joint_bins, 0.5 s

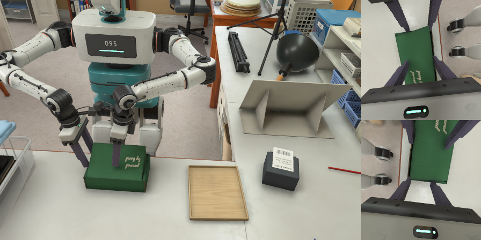R joints 88 23 -94 87 94 -74 -26, 491 -31 76, 0 21 -98, 100 -2 0, 64. L joints 94 29 -95 88 99 -79 -32, 500 84 110, -1 -17 -98, -100 0 1, 81. Torso joints 322. Base. Camera 1235 323 871, -78 -2 -62, -5 100 4

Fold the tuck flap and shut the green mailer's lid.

128 128 128 128 128 128 128 128 122 130 126 133 122 134 131 160 128 128 128 128
